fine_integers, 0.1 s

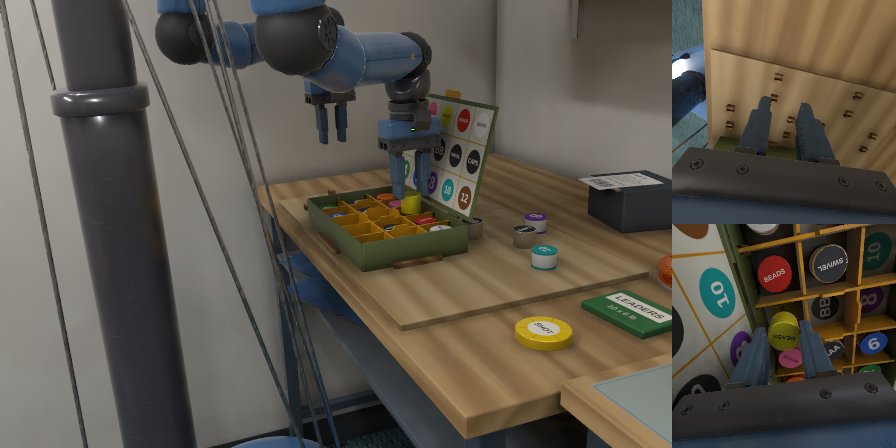R 352 26 85, 0 0 -100, -100 -2 0, 34. L 309 325 136, 0 0 -100, 100 6 0, 29. Base. Camera -80 -958 376, 27 91 -31, 95 -31 -6
35245,2585,8512,22407,-21959,39,3383,30916,32474,13568,-21540,-22866,4,2937,0,0,0

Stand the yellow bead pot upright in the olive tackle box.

35254,2588,8187,22415,-21971,44,2389,30907,32489,13565,-21543,-22868,6,2937,2,6,1
